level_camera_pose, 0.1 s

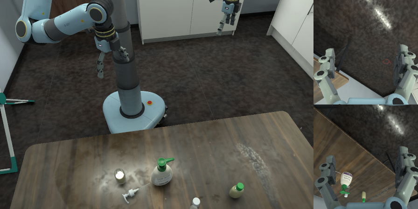R -178 536 660, 0 100 0, 59 0 81, 104. L 328 583 1010, 0 100 0, 59 0 81, 104. Camera 1571, -1 75 66, 100 2 0
R456634415500600500559500581104 L582646503500600500559500581104

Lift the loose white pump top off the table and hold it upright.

L582646502
